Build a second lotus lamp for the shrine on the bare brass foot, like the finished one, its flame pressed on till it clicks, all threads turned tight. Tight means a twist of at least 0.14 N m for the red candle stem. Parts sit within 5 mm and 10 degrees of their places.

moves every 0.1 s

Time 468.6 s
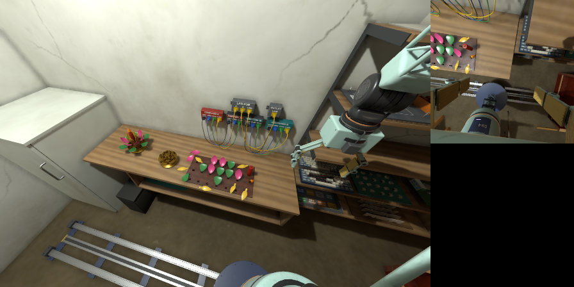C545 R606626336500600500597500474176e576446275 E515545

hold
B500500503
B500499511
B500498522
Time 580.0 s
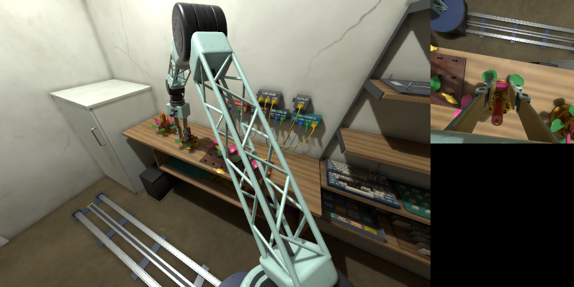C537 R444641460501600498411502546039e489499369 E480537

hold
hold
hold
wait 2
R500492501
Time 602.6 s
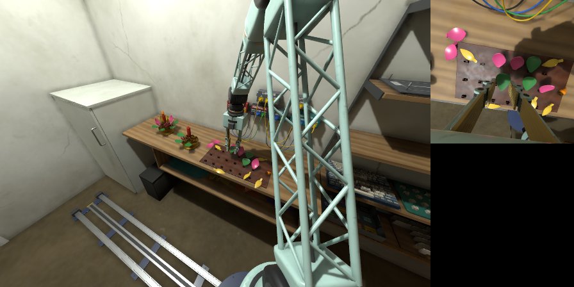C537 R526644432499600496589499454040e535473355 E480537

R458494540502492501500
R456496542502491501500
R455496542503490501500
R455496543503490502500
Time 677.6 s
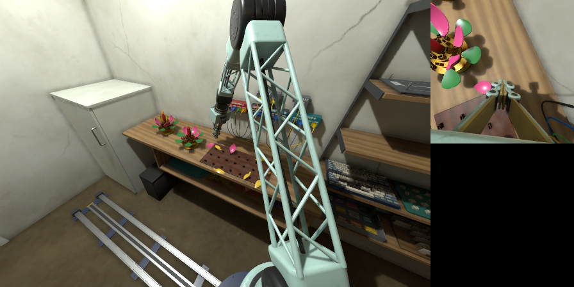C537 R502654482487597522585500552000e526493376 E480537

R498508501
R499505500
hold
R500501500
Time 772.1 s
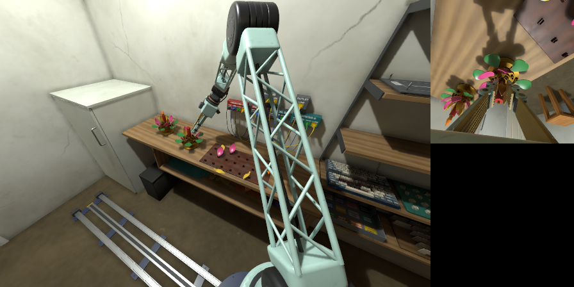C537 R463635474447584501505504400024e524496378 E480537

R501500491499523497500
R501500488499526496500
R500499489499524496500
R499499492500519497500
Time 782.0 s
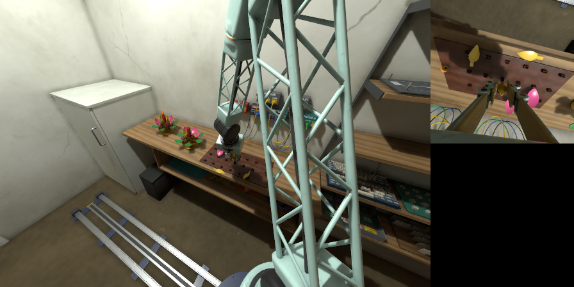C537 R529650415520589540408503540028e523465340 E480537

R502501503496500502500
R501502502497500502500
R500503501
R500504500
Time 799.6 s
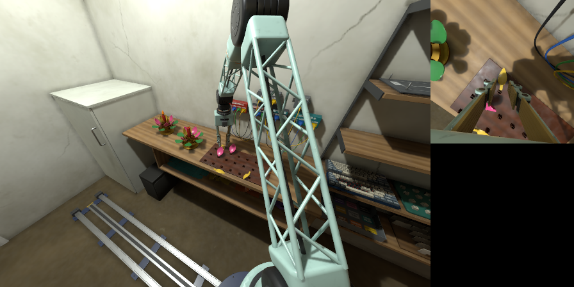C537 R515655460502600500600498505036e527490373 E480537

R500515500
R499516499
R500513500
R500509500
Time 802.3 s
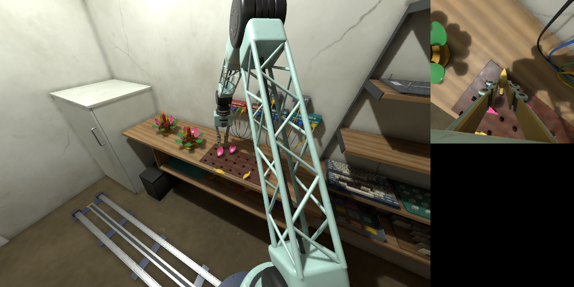C536 R512655462501600500600499503024e525492375 E480537

R460501522501509500500
R454505525501511500500
R456509525502510501500
R464511520502508501500
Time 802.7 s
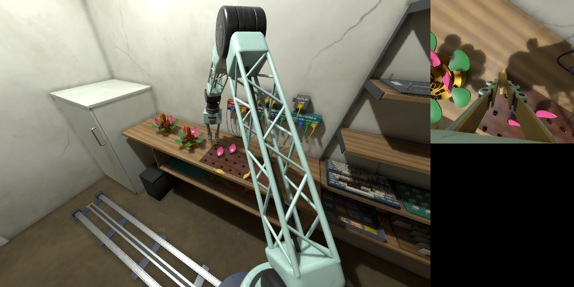C537 R495657471502600500599498489024e516500380 E480537

R478512512502505501500
R488514507
R496513502
R499510501
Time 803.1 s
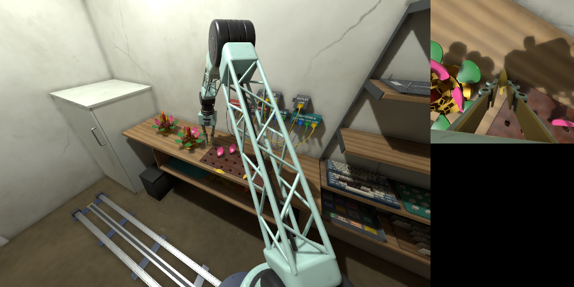C537 R489662475502600501599499485024e511505383 E480537

R500507500
R501504500
hold
hold
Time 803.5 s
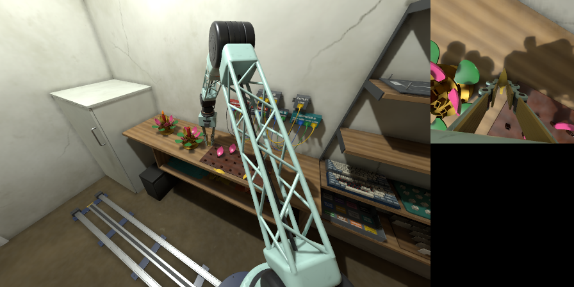C537 R489664475501600502599499485024e511506384 E480537

R500500500
hold
R500500500500501500514
hold
hold
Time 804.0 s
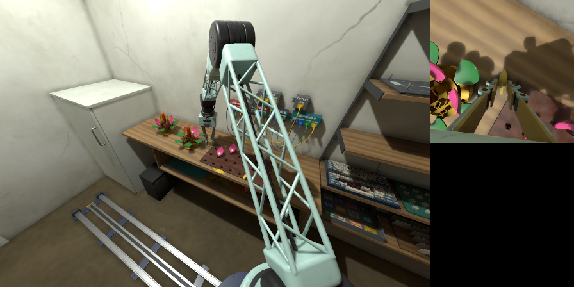C537 R489664475501600502599500484033e511506384 E480537

hold
hold
hold
R500494500
R500488500500499500500
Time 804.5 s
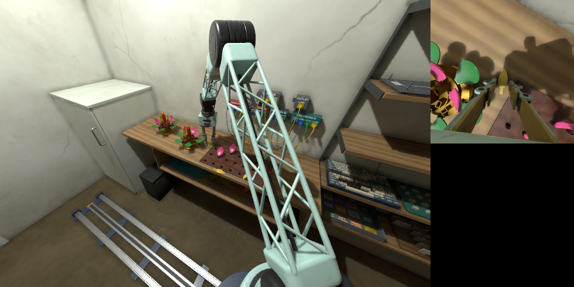C537 R489663474501600502599500484038e512505383 E480537

R500486500500496500500
R500489501500491500500
R500492501500483500500
R500492500499475500500
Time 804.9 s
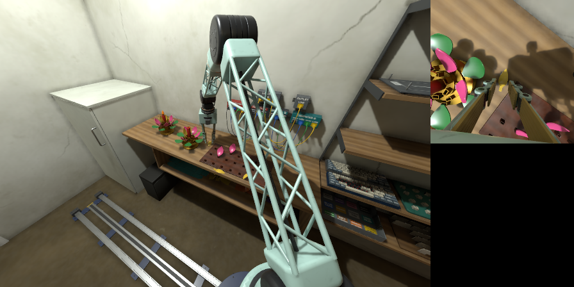C537 R489658475500600503600500502038e512503381 E480537

R500493500499468499500
R500494500499464499503
R500493501500462499500
R500494501500462499500
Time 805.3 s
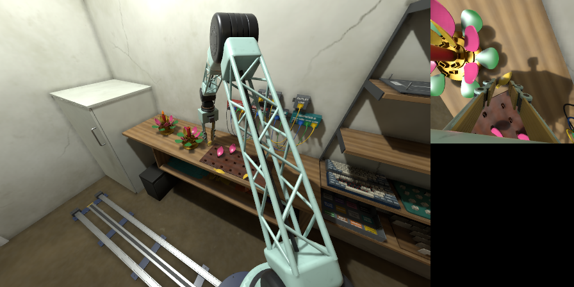C537 R489655475501600502586498551041e512502381 E480537

R500494501500462499500
R500494500499462499495
R500493500499463500500
R500493500499463500500
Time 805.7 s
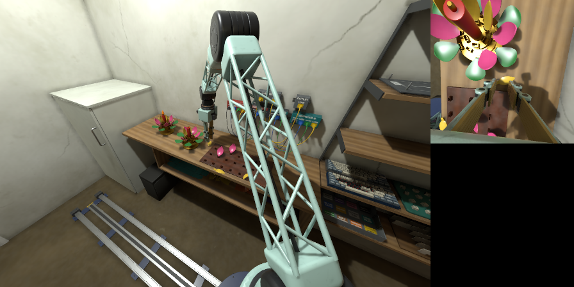C537 R489653475500600501547499588036e513501380 E480537

R501494501500462500500
R500494501500462499500
R500494500500463499500
R499494500500463499500
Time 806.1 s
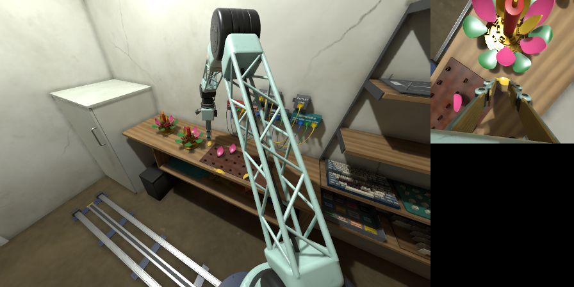C537 R489650475501600502501498600036e513500379 E480537

R501494500499462500500
R500495501499462500500
R501497501499463500500
R500499501500464500500
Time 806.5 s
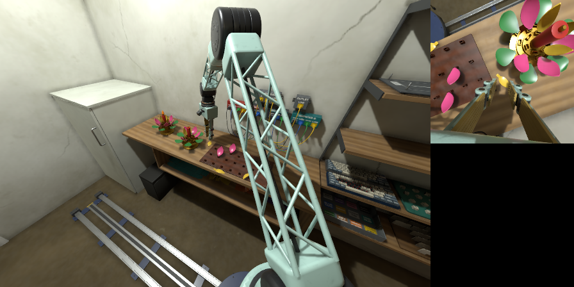C537 R489648475500600501444500583036e513499379 E480537

R500503501500463500500
R499505501500463500500
R500507501500463500500
R500507500500464500500
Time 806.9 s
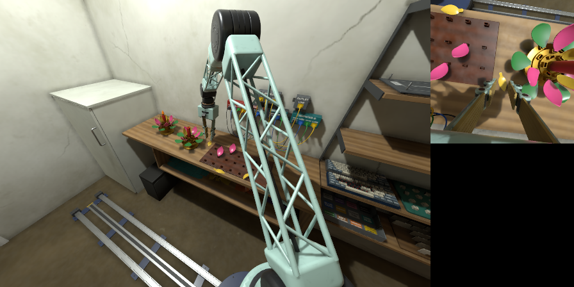C537 R489650476500600501410500543036e513500380 E480537

R500507500500470500500
R500508500500478500500
R500509500500487500500
R500510500500494500500
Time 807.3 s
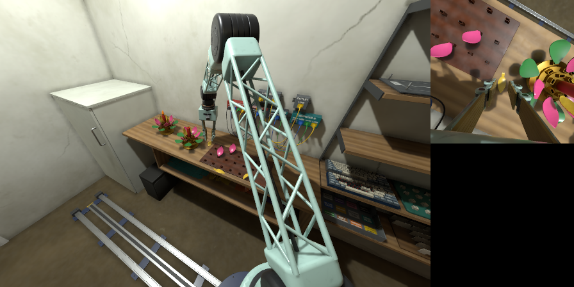C537 R489654476500600500401500516036e513502381 E480537

R500508500
R500505500
hold
hold
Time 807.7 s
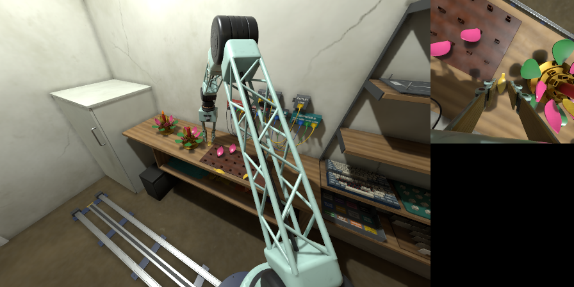C537 R489656476500600500401500515036e513503382 E480537

hold
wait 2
R500503499500501500500
R500506499
R500511499499501500500
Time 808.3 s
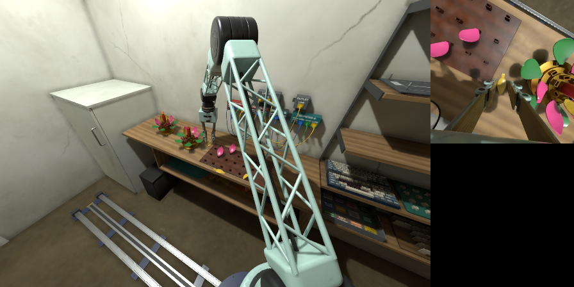C537 R489657476500600500401500516036e513503382 E480537

R500514500
R500515500500501500500
R500512500
R500509500
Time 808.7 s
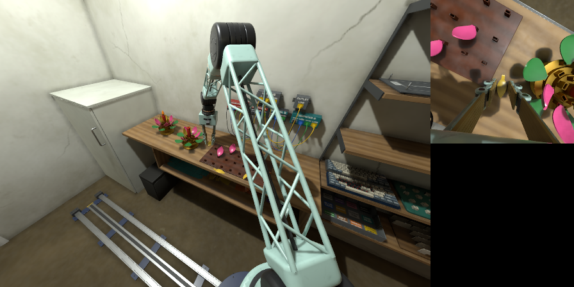C537 R489663476500600500401500517036e512506384 E480537

R500507500
R500504500
R500502500
hold
R500501500500500500486
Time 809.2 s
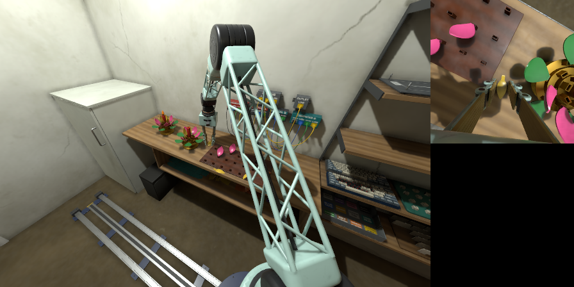C537 R489664476500600500401500517036e512507385 E480537

hold
hold
R500501500
hold
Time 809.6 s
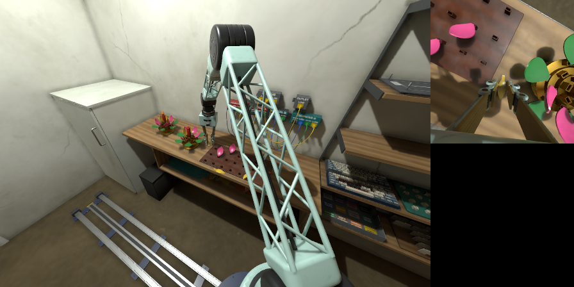C537 R489664476500600500401500517025e512507385 E480537

hold
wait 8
R500494500
R500485500
R500469500500499500500
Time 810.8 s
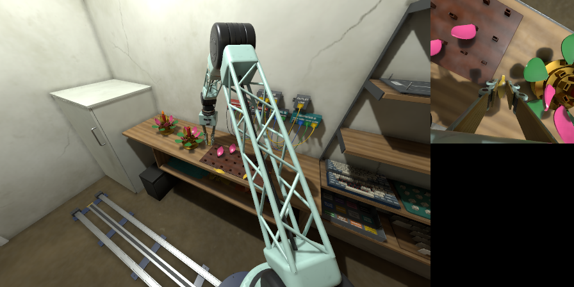C537 R489663475500600500401500517024e512506384 E480537

R500458500500498500500
R498452499500497500500
R495453498499496500500
R490458497499496500500
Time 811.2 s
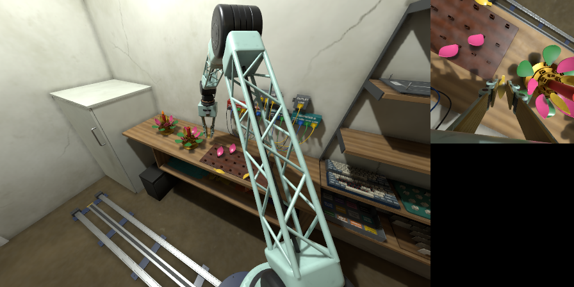C537 R488644475500600501401500513024e514497377 E480537

R485463495499496500500
R478468491499496500500
R472472489499496499500
R466475487500496499500
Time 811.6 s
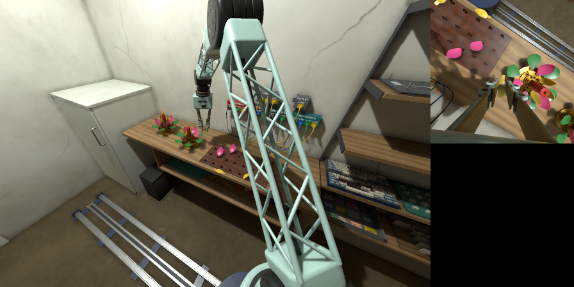C537 R480630472500600500400500508024e510491371 E480537

R462478485500496500500
R455482483499496500500
R452483482499495500500
R456486483499496500500
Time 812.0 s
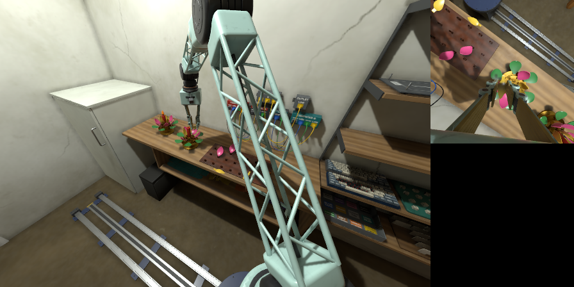C537 R462621465501600500400501501024e502489365 E480537

R467491487
R480503492499499501500
R491513496
R497517499
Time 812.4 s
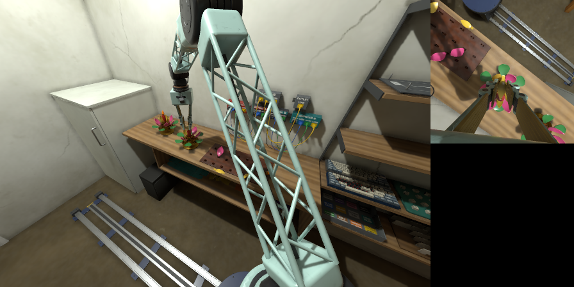C537 R452621461501600500400501499024e496489363 E480537

R499517500
R500515501
R501514502
R500512504
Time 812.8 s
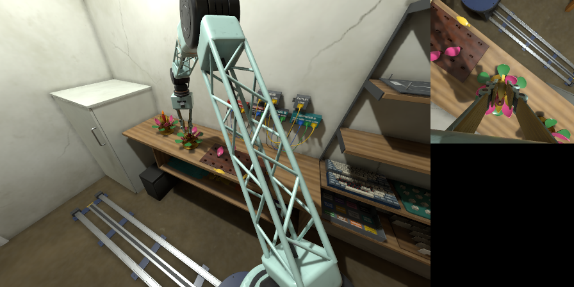C537 R452628462501600500400501499024e496491365 E480537

R500511505
R500511508
R500509509
R500507510
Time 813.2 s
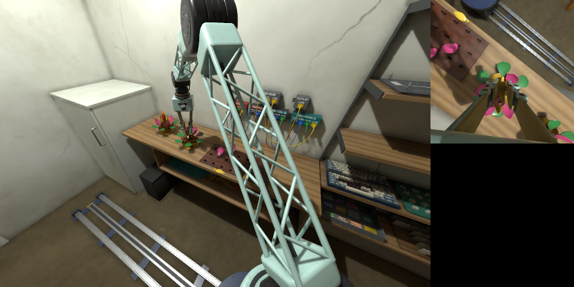C537 R452631464500600499400500499024e495495368 E480537

R500505509
R500503507
R500501505501500501500
R500500502503499500500
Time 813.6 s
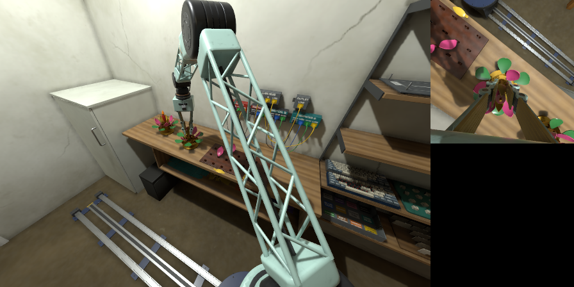C537 R452633468500600500400500499024e495497371 E480537

R501501499506499500500
R500501497512498500500
R501500495517497500500
R500500494520496499500
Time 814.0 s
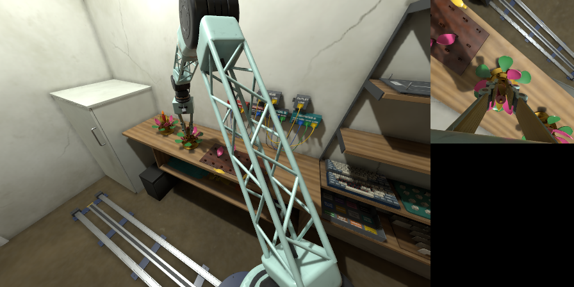C537 R453634467500599514400500496024e495490363 E480537

R500501494521496499500
R500501495520497499500
R500500495517497500500
R499501495514497500500
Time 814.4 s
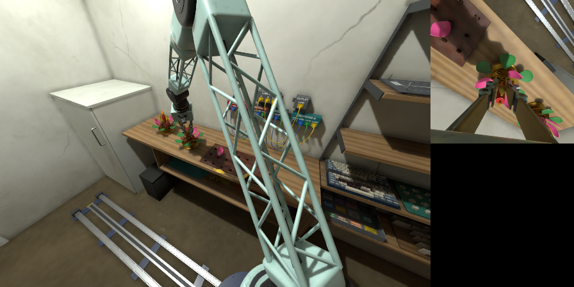C537 R453634465499592540400503492024e495480352 E480537

R500501496511498500500
R499501497509498499500
R500500498507499499500
R499501499505499500500
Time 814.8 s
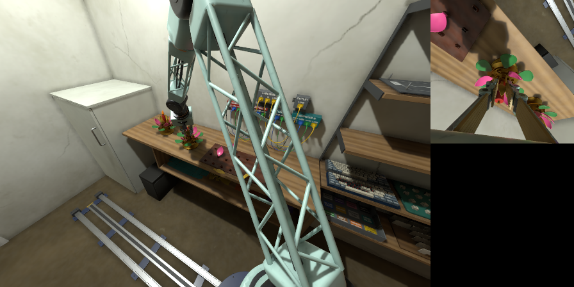C537 R453635464498586552401504490024e494478348 E480537

hold
R500501500501500500500
hold
hold
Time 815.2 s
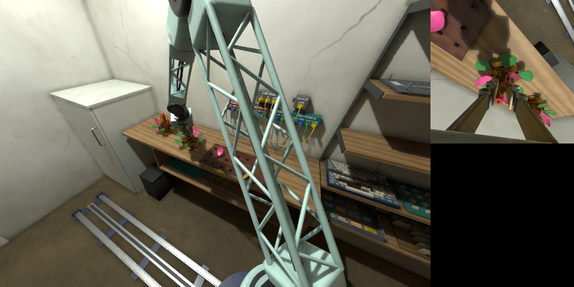C537 R452635464498584554401504489024e494478348 E480537

hold
hold
R500497495
R502494489
R507492483
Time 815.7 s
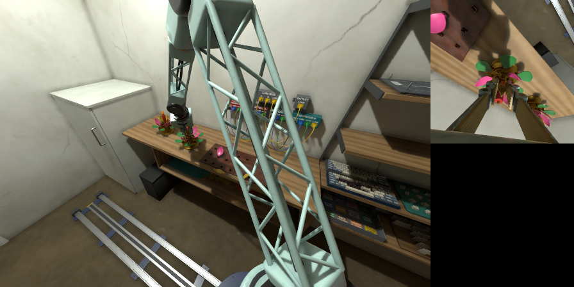C537 R453634462498584554401504489024e494476346 E480537

R514494482499502500500
R528497484498507500500
R542501488497512500500
R553506493496517500500
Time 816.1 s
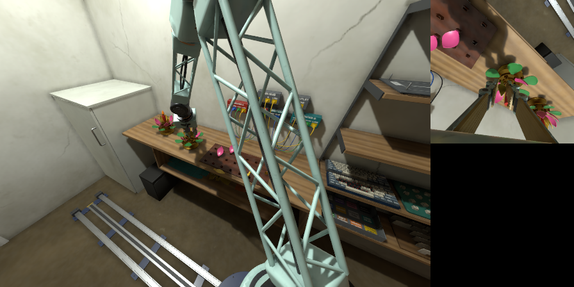C537 R463632455502585553400504498024e499472342 E480537

R557508495496520500500
R557511497496521500500
R554514498497520499500
R547518499498518499500
